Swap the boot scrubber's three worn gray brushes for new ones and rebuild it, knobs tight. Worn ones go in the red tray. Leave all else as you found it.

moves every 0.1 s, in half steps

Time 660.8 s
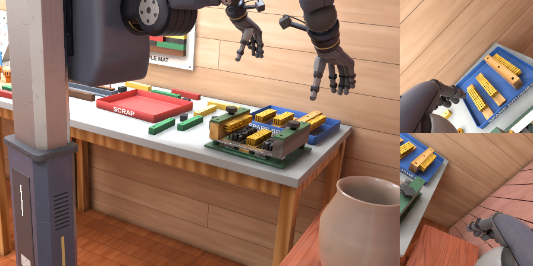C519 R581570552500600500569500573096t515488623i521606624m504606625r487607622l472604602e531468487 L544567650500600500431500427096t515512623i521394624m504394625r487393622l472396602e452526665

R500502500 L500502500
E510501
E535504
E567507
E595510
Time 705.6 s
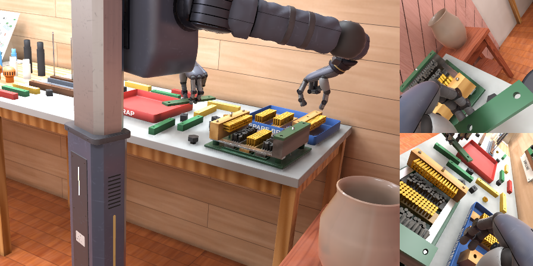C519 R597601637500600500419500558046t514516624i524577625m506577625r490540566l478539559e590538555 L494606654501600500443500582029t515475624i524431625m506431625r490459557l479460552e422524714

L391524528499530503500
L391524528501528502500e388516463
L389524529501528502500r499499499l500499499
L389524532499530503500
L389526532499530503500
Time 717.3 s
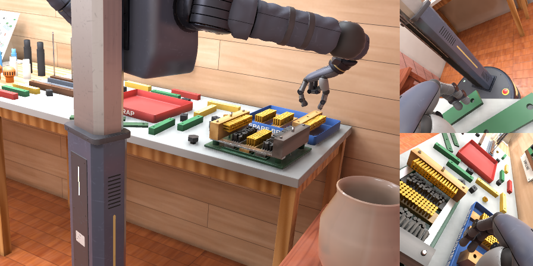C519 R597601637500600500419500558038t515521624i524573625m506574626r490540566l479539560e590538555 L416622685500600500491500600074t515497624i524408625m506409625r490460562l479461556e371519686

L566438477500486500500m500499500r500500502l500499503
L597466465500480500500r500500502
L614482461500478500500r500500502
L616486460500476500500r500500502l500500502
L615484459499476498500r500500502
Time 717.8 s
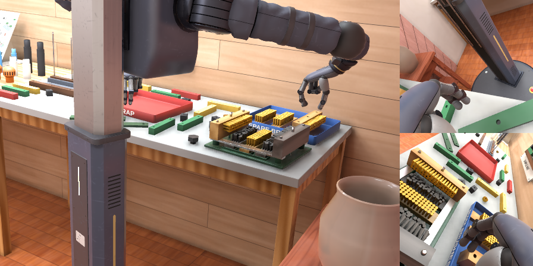C519 R597601637500600500419500558038t515521624i524573625m506574626r490540566l479539560e590538555 L444613675499600501472499596075t515498624i524408625m506408625r490460564l478460559e374522690

L615484459499476498500r500500502
L615486459500476500500l501501501
L616486458500474500500
L617486459499474498500e580534550
L615486459499476498500
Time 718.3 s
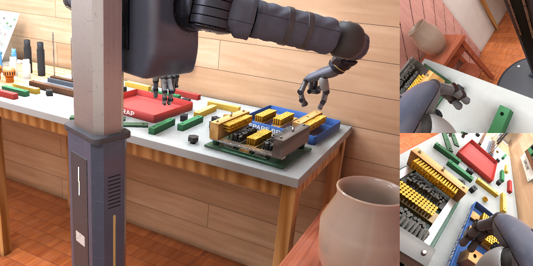C519 R597601637500600500419500558038t515521624i524573625m506574626r490540566l479539560e590538555 L476609663499600500450499587075t515498624i524408625m506408625r490460566l479461560e393533703

L613484460501476497500
L615484459501476497500
L615486459500476500500
L613486460500476500500e620522520
L614486461502474499500
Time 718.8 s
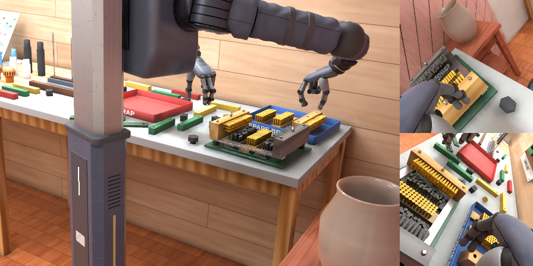C519 R597601637500600500419500558038t515521624i524573625m506574626r490540566l479539560e590538555 L504604653499600500434499575075t515498624i524408625m506408625r490460566l479461560e423542712

L614486461502474499500
L613488460499476498500
L607498462499478498500
L577530474500482500500
L544560487502490499500
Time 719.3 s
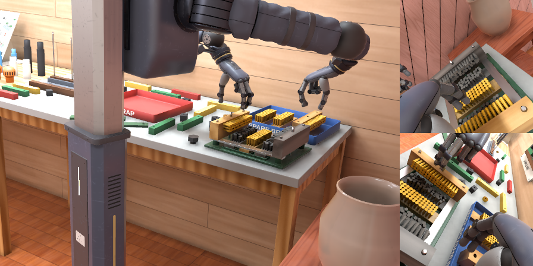C519 R597601637500600500419500558038t515521624i524573625m506574626r490540566l479539560e590538555 L533606642499600500419499559075t515498624i524408625m506408625r490460566l479461560e452549708

L517566496
L501558502e500524490
L497548502500498500500e498516494
R500502500 L498538501
L500524500
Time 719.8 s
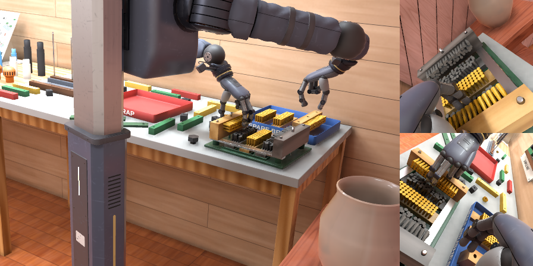C519 R597601637500600500419500558038t515521624i524573625m506574626r490540566l479539560e590538555 L534619641499600500419499558075t515498624i524408625m506408625r490460566l479461560e454556705

hold
hold
hold
Lt500491500i500508500m500508500
L498504501499500498500t500488500i500512500m500512500
Lt500488500i500512500m500512500
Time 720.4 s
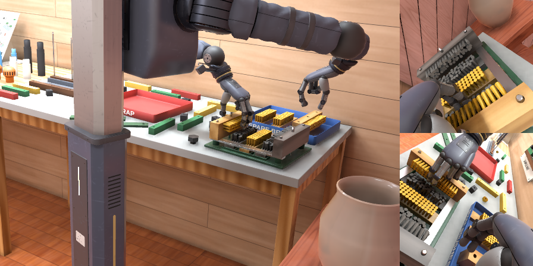C519 R597601637500600500419500558038t515521624i524573625m506574626r490540566l479539560e590538555 L534619642500600500419500558058t515489624i524417625m506417625r490460566l479461560e454556705

Lt500499500i500501500m500501500
Lt500495500i499501500m500501500r500500499l500500499
Lt501487499i499505500m500505499r500500497l500500497
Lt501480497i499509499m500509498l501500497
L500498500r500500497
L502478499t501480497i499512499m500512498r500500497l501499497
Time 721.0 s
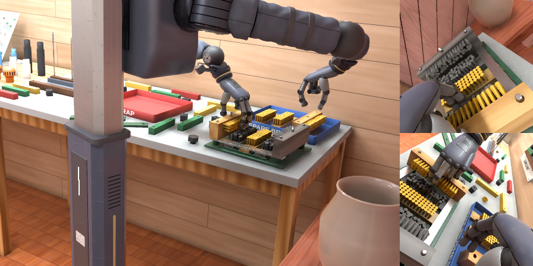C519 R597601637500600500419500558038t515521624i524573625m506574626r490540566l479539560e590538555 L534619642500600499419500558053t515486624i523418625m507418625r490460563l479461557e453556705

L502456499
L499440498r500500497
L499432498m499511498r500500497l500500498
L500430500
L494434502500502500500i500511499r500499497l500500498
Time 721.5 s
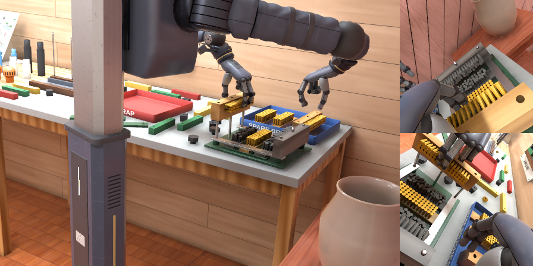C519 R597601637500600500419500558038t515521624i524573625m506574626r490540566l479539560e590538555 L534601642500600500419501558053t515487624i523419626m506419625r490460559l479460553e454549708

L471444503500510500500
L443458502500518500500
L415486507500526500500r499499499l500499499e435474518
L397514509500532500500e418480514
L393530510500534500500e409490508
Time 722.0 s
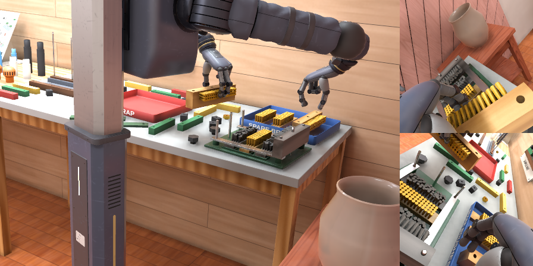C519 R597601637500600500419500558038t515521624i524573625m506574626r490540566l479539560e590538555 L517596643501600500431501573053t515487624i524419626m506419625r490459557l478459552e440542712

L393538510500534500500r500498499l500499499
L398550506499534503500
L407560505499530503500
L424570506500524500500
L445576504500518500500
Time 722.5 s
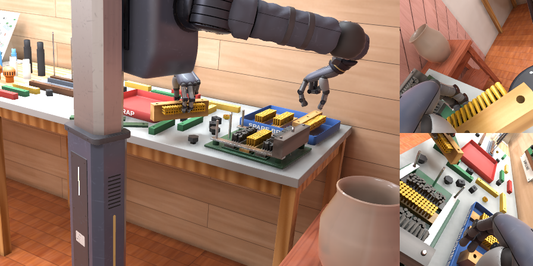C519 R597600637500600500419500558038t515521624i524573625m506574626r490540566l479539560e590538555 L489612646501600499456501590053t515487624i524419626m506419625r490457556l478458551e418543711

L471578503501510502500
L491574501
L500556500
L500534500500500500500
L500516500
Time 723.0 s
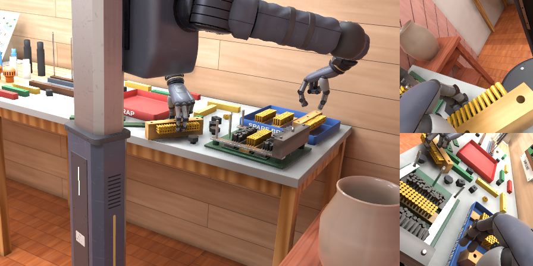C519 R597601637500600500419500558038t515521624i524573625m506574626r490540566l479539560e590538555 L487627646500600500459500591053t515487624i524419626m506419625r490457556l478458551e417550709

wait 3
Lt500490499i499506500m500505499
L500500500t499500500i500501500m500501500
Lt500502500i500499500m500499500
Lt500502500i500497500m500497500
Lt500503500i500496500m500496500
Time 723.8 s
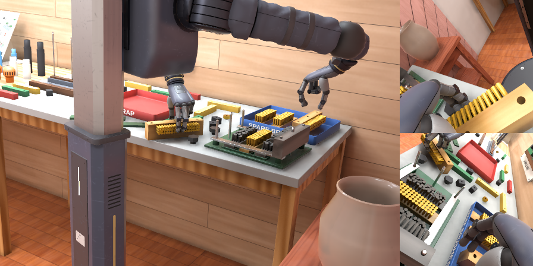C519 R597601637500600500419500558038t515521624i524573625m506574626r490540566l479539560e590538555 L487627646500600500459500591058t515490625i524417626m506417625r490457556l478458551e417550709

L500498500t500508500i500492500m500492500r500501502l500501501
L500478500t500509500i500493500m500493500r500503503l500500503
L502454499t500506500r500502506l500501503
L513432494500498500500r500501504l501502506e505468511
L531422489500494500500r500500503
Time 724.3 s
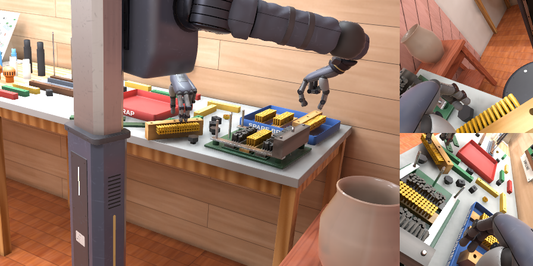C519 R597600637500600500419500558038t515521624i524573625m506574626r490540566l479539560e590538555 L488617645501600500458501591074t515498625i524409626m506409625r490460561l478460555e417546710

L562434477500490500500r500500502l500500503
L590456468500486500500r500500502l500500502
L605474463500482500500r500500502
L608484460500482500500r500500502
L607490459500482500500r500500502l501500501e614514483
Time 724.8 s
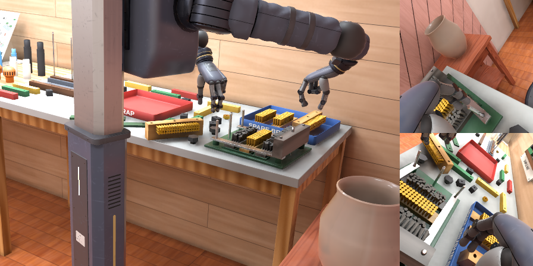C519 R597601637500600500419500558038t515521624i524573625m506574626r490540566l479539560e590538555 L515605635500600500445500583074t514498625i524409626m506409625r490460564l478461559e441548710

L608492460500480500500r500500502
L608494460500480500500
L608494460499482498500
L608492460501482497500
L608494460502480499500
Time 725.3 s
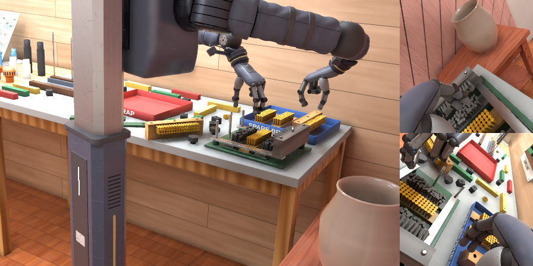C519 R597601637500600500419500558038t515521624i524573625m506574626r490540566l479539560e590538555 L542603625500600500432500573074t514498625i524409626m506409625r490460566l479461559e470551700

L608494460501480497500e588498445
L607494462501482497500e583492441
L605500463502482499500
L597510465500484500500
L565540478499488498500
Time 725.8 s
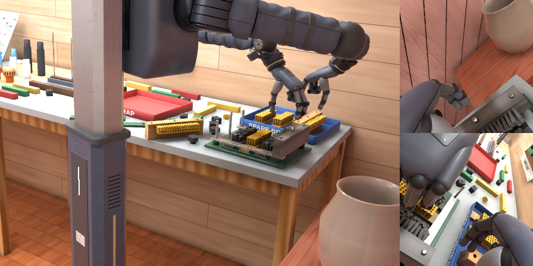C519 R597601637500600500419500558038t515521624i524573625m506574626r490540566l479539560e590538555 L573602613499600500420500560074t514498625i524409626m506409625r490460566l479461559e493551682

L530566491501494497500
L507568500
L499554503
L499544503
L500534500
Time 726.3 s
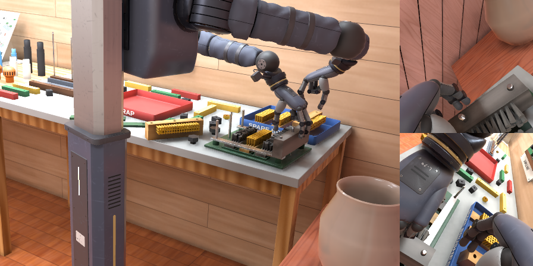C519 R597601637500600500419500558038t515521624i524573625m506574626r490540566l479539560e590538555 L575617613500600500419500558074t514498625i524409626m506409625r490460566l479461559e493559676

L497522499
L498508501
hold
hold
L501504502t501497500i500502500m500504500
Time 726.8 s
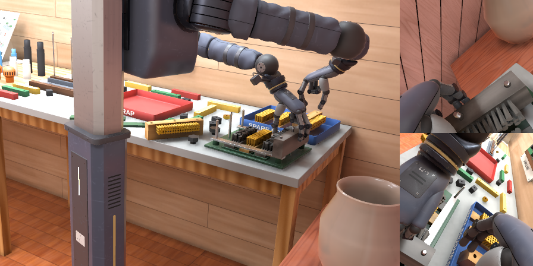C519 R597601637500600500419500558038t515521624i524573625m506574626r490540566l479539560e590538555 L575619613500600500419500558074t514498625i524409626m506409625r490460566l479461559e493560676

Lt501489500i500510500m500512500
R498502501 Lm500512500
Lt500489500i500510500m500511500
Lt500501500i500499500m500501500
Lt500494500i500501500m500503499r500500499l500500499
Lt501486498i499504499m500507498r500500497l500500497
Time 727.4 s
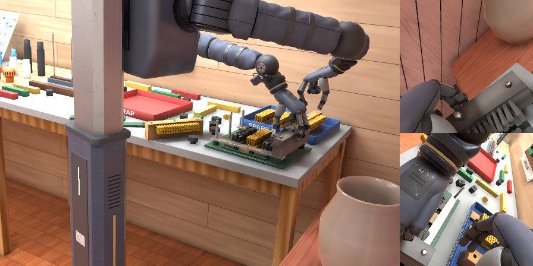C519 R597601637500600500419500558038t515521624i524573625m506574626r490540566l479539560e590538555 L575619613500600500419500558056t515489625i524418626m506419626r490460565l479461559e493560675

L500498500t501481498i499508499m500509498
L500478500m500510498r500500497e504480509
L500452500t501480497i499511499m500514497r500500497l501499498
L500436500l501499498
L500430500r500500497l501499498
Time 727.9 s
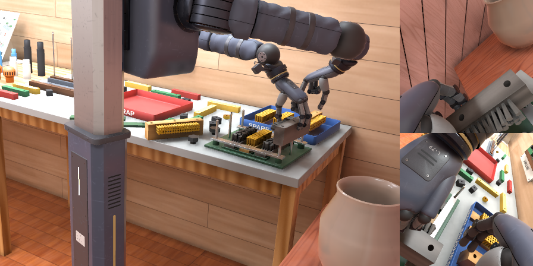C519 R597601637500600500419500558038t515521624i524573625m506574626r490540566l479539560e590538555 L575608613500600500419500558053t516487625i523419625m507420625r490460561l479460555e494555678

L498424501t501479497m499513497r500500497l500500498
L492426506
L469442526r500499497l500500498
L443460551e454478560
L425484570498498501500e430486574
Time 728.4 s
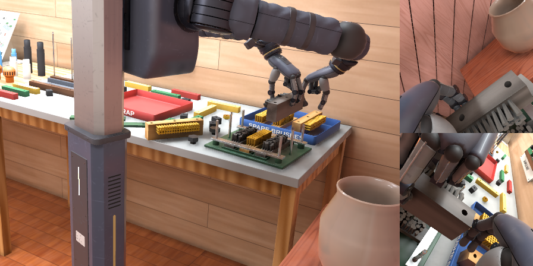C519 R597601637499600500419499558038t515521624i524573625m506574626r490540566l479539560e590538555 L568593619500600500419500558053t516487625i523420625m506420625r490459557l479459553e490547687

L414504580i500510499r499499499l500499499
L411514582
L412514581
L411514579r500498499l500499499
L410514581e386492546
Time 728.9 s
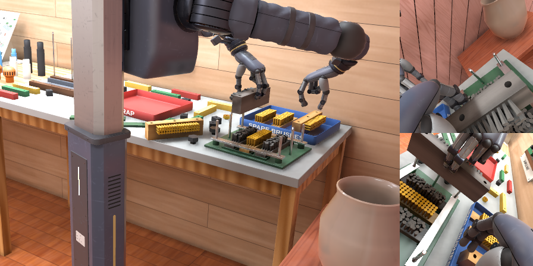C519 R597601637499600500419500558038t515521624i524573625m506574626r490540566l479539560e590538555 L542596643500600500418501558053t516488625i524420625m506420625r490458556l478458551e462548705

L411514582e385484537
L411514582e384480528
L411516579
L411518579
L412518581501498502500
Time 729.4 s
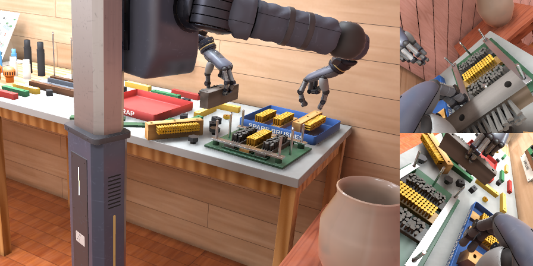C519 R597601637500600500419500558038t515521624i524573625m506574626r490540566l479539560e590538555 L518600666500600500418500557053t516488625i524420625m506420625r490457556l478458551e429544712

L411518579
L412518581
L412520581500500500500
L414520580
L413520578
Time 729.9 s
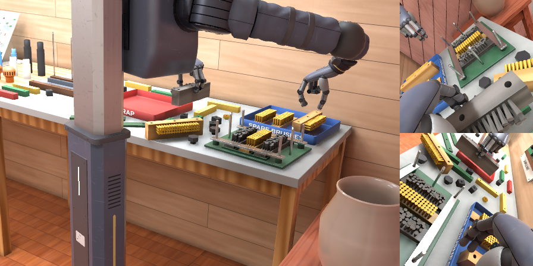C519 R597601637500600500419500558038t515521624i524573625m506574626r490540566l479539560e590538555 L494605689500600500418501557053t516488625i524420625m506420625r490457556l478458551e401537707

L412518581
L414522580
L423534572
L434548559
L460564534
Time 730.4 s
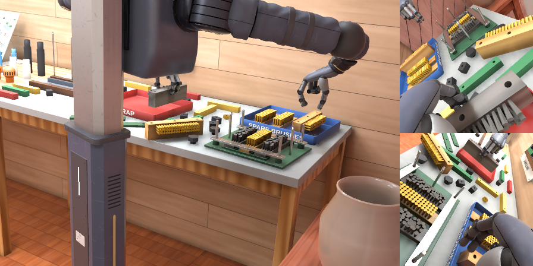C519 R597601637500600500419500558038t515521624i524573625m506574626r490540566l479539560e590538555 L474613707500600500418501557053t516488625i524420625m506420625r490457556l478458551e388533701

L486574512e518516509
L501562502
L503538501t500479496
L499520498
L499504498
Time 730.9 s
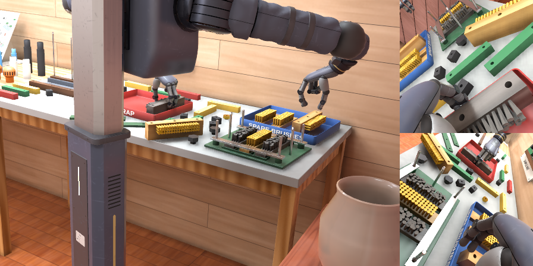C519 R597601637500600500419500558038t515521624i524573625m506574626r490540566l479539560e590538555 L472626709500600500418500557053t515488624i524420625m506420625r490457556l478458551e392537703

hold
hold
R487502485500482500500 Lt500484498i500507499m500509498
R471500464500462500500 Lt500495500i500502500m500503500
R456500445500442500500 Lt500501500i500499500m500499500
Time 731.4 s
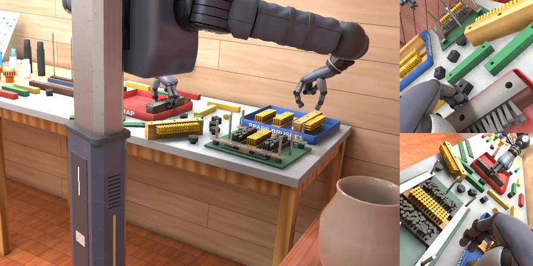C519 R592600632500600500409500541038t515521624i524573625m506574626r490540566l479539560e590538554 L472626709500600500418500557054t515489624i524420625m506420626r490457556l478458551e392536703

R445500433500428500500 Lt500502500i500498500m500498500
R439502428500420500500e503492486 Lt500503500i500496500m500497500
R438502426498418501500 L500498500t500504500i500496500m500496500
R438500426498418501500 L500478500t500506500i500493500m500493500r500502504l501502503
R437500424498416501500 L501454497r500501503l501503504
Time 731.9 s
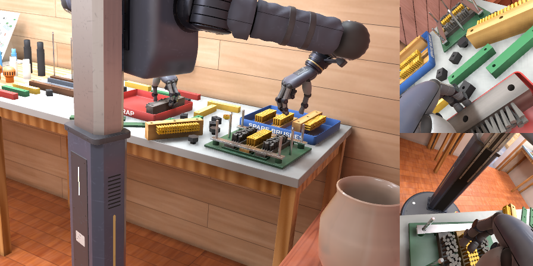C519 R575600612500600500406500466038t515521624i524573625m506574626r490540566l479539560e590537549 L473622709500600500418500557066t515494624i524413626m506413626r490458558l478459552e391536702

R434502424498416501500e501492487 L509434484500506500500t500503500r500502507l500502504
R438510426498420501500e502490492 L519426468500518500500r500500504l501502503
R450534440498436501500e499506496 L537446441500532500500r500500504l501502503
R465560459498454501500 L554474415498546501500r500500502l501501503
R484578480498474501500 L561486405498552501500t500499500r500500502
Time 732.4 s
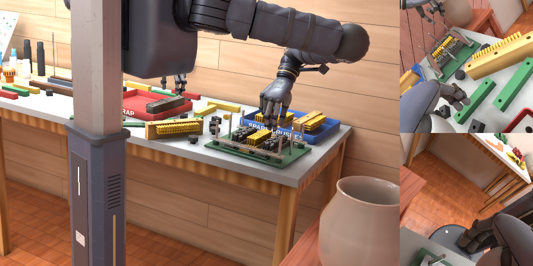C519 R561609597500600500441500419038t515521624i524573625m506574626r490540566l479539560e590539547 L482608694500600500437500578071t515496624i524411625m506411626r490459564l479462558e394535704

R496584493 L560490404500552500500r500500502e575524532
R499582498 L559490402500552500500l500500501
R500574500 L559490402500552500500r500501501
R500556500 L559490402500552500500r500501501l500499501
R500538500 L559490402498552501500
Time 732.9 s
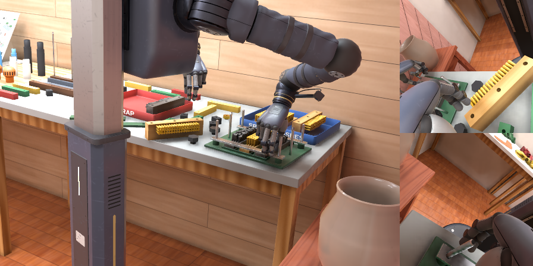C519 R561628597499600499442499418038t515521624i524573625m506574626r490540566l479539560e588548551 L498605666500600500483500598070t515496624i524411625m506411626r490460566l479461559e419543711

R500522500 L559490402498552501500e633522504
L560490404499552498500e640514492
L559490402499552498500
L558490400500552500500
L559490402500552500500
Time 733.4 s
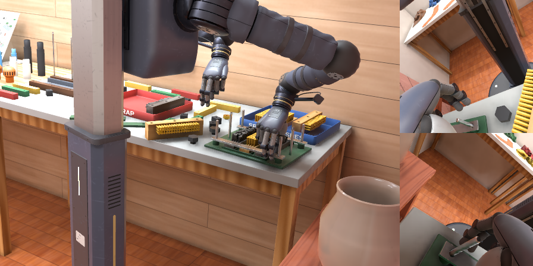C519 R561629597500600499442499418038t515521624i524573625m506574626r490540566l479539560e587549551 L514602639500600500533500595070t515496624i524411625m506411626r490460566l479461559e458548707

L559496405500550500500
L547522423500540500500e603512438
L532552444499530498500e568520447
L515574473499516498500e530532463
L504582492e504538478
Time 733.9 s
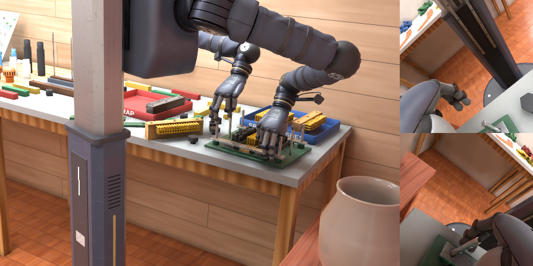C519 R561629596499600499442499418038t515521624i524573625m506574626r490540566l479539560e587549551 L523613624499600500558500581070t515496624i524411625m506411626r490460566l479461559e482554691

L500582500e494536485
L498576501e494532485
L500558500
L499540498
L500522500
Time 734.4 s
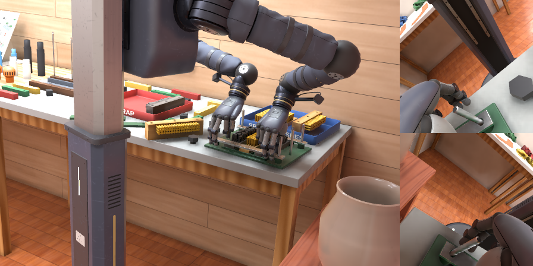C519 R561629597500600499442499418038t515521624i524573625m506574626r490540566l479539560e587549551 L523629624500600500558500582070t515496624i524411625m506411626r490460566l479461559e481562687

hold
hold
hold
R500504500502500499500t500509500i500492500m500491500 L500502500t500491500i500508500m500508500
R502504499502502499500t500513500i500489500m500487500 L500504500t500488500i500512500m500512500
Ri500489500 L500504500500502500500t500488500i500511500m500512500
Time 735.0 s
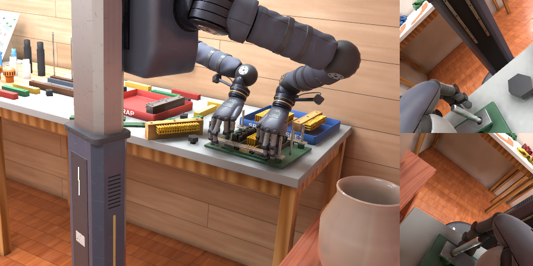C519 R562630596500600500442500419021t515529625i524565625m506565626r490540566l479539560e587549551 L523630624500600500558500582053t515487624i524420626m506420626r490460566l479461559e481562687

R500502500t500504499i500499500m500498499 Lt500489500i500512500m500513500
Rt501509497i499498499m500497497r500500498l500500498 Lt500490500i500512500m500513500
Rt502516494i499495498m500493496r500500497 Lt500491500i500513500m500513500
Rt502518494i499492497m500491496l501500497 Lt500490500i500512500
Ri499491497m500490496r500500497l501501497 Lt500490500i500506500m500506500
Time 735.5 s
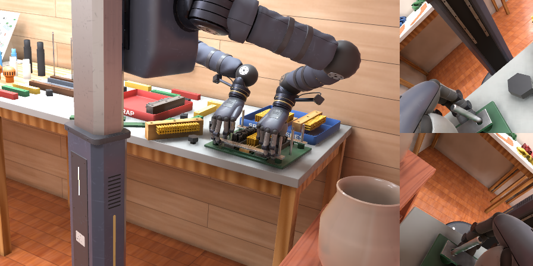C519 R562630597500600500442500419017t515532624i523564625m506564625r490540564l479539557e587549551 L524630624500600500559500581021t515473625i524437626m506436626r490460566l479461559e481562687

Rr500500497 Lt500499499m500502499
Rl501500498 Lt501495498i499504498m500505498r500500499l500500499
Ri499492498r500500497l500500498 Lt501488496i498508497m500508496r500500497l500500497
R500498500 L500498500t502482495i498509497m499510496l501500497
R500478500r500501497l500500498 L500478500r500500497
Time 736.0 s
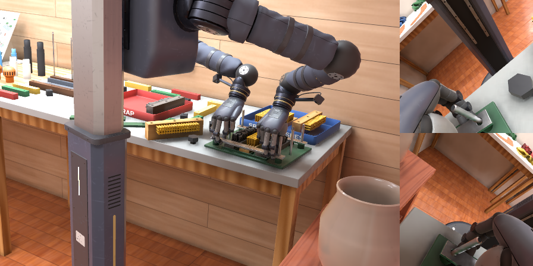C519 R562629596500600500442500419017t515532624i523564625m507564625r490540560l479540554e587549551 L523629624500600500559500581017t515471624i523439625m506439625r490460563l479461557e481562687

R500454500 L500454500t502482494i499510497m499510496r500500497l501499498
R500438500r500501498l500501498 L500438500l500500498
R498432501e510464490 L500432500m500511496r500500497l500500498
R500430500e510462490 L498430501r500500497l500500498e505462518
R496432501r500501499l500501499e507466493 L497430502e503458519
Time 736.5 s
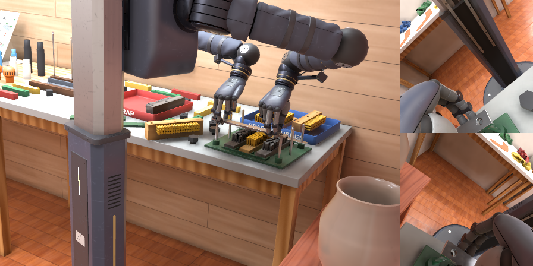C519 R562611597500600500442500419017t515532624i524564625m507564625r490541557l478541552e590541547 L523611624500600500558500581017t515471624i524439625m506439625r490460559l479460554e482555691

R483434507500502500500 L485434510t501482495r500499497l500499498
R464440515500504500500 L467442520500504500500
R431468530500508500500m499491497r499501499 L438470540500508500500
R402500545499510498500 L413500557498510501500r499499499l500499499
R388516549497512499500e487526581 L401516565498512501500e410496549
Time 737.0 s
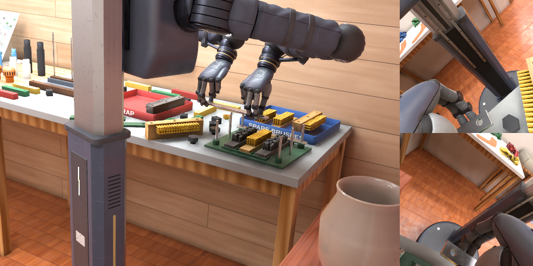C519 R544602604501600500437501423017t515532624i524564625m506564625r490543556l478542551e590540555 L508602634500600500563500577017t515471624i524440625m507439625r490459557l478459552e471549701

R387520550500512500500e481526583 L400520566500512500500e405490545
R387520547501512502500e474532583 L403520563501512502500t502481494r500498499e400490538
R389520546501512502500e465534584 L402520562501512502500e398490531
R388522549501512502500e459534586 L402520562501512502500e395488523
R387524550501512502500e451534584 L400524563501512502500e392484515
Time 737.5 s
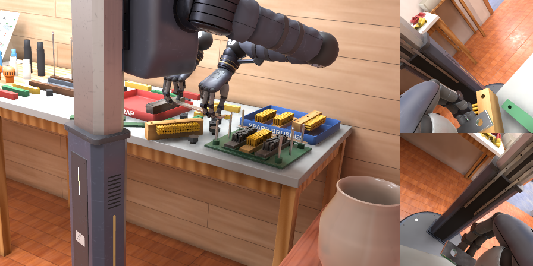C519 R514607618501600500428500430017t515532624i523564625m506564625r490543556l478542551e582548579 L481607652500600500572500569017t515471624i524440625m506439625r490457556l478459551e442547711

R388528549501514502500e444536581 L403528563499512503500e394482507
R395534545502512499500e440536572 L408532557499512503500e401484500
R423550533502508499500e447538550 L433546540501510502500e431496494
R453562520501506502500e461536524 L461560524e465508495
R482556510 L485554510501502502500
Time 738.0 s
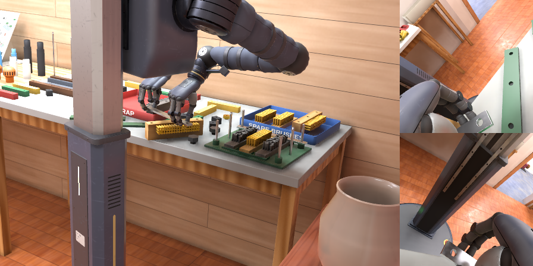C519 R493617627501600499423500436017t515532624i523564625m506564625r490543556l478542551e568558596 L463618663500600500577500564017t515471624i524440625m506439625r490457556l478459551e420545711

R498542501 L499536503
R502522499 L502518499
R500508500
L500502500
Rt500517494
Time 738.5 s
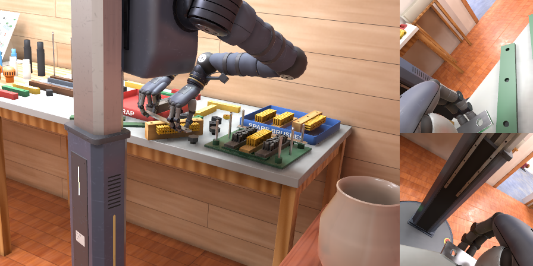C519 R492623628500600500423500437017t515532624i523564625m506564625r490543556l478542551e566561595 L463623664499600500577500563017t515471624i524440625m506439625r490457556l478459551e421547710

Rt500513496i499494498m500493497 Lt502486496i499506498m499507497
Rt500504499i500498499m500498499 Lt500495499i500502499m500503499
R500500500t500499500i500501500m500501500 L501500497t500501500i500499500m500499500
Rt500498500i500502500m500502500 Lt500502500i500498500m500498500
Rt500497500i500503500m500503500 L500500500t500503500i500497500m500497500
Rt500496500i500504500m500504500 Lt500504500i500496500m500496500
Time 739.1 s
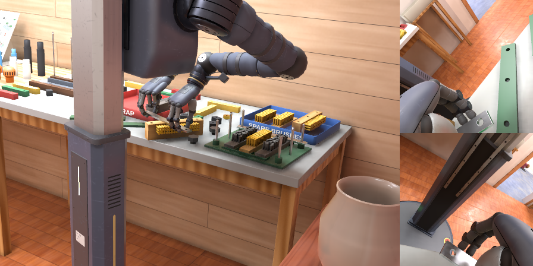C519 R492623628500600500423500437023t515529624i524567625m506566625r490543556l478542551e566561595 L463622664499600500577500563023t515474624i524437625m506436626r490457556l478459551e421547710

R502498499t500492500i500507500m500507500r500500503l501498502 L500502500t500508500i500490500m500489500r500502503l500501502
R502478499m500506500r500499504l500499503 Lt500505500m500491500l501502505
R504454499t500495500r500498507l501498506 L500498500r500502507l500501504
R527436501500498500500r500499504 L500476500r500501504
R557434502500496500500r500501504l500500503 L507452500l500500502
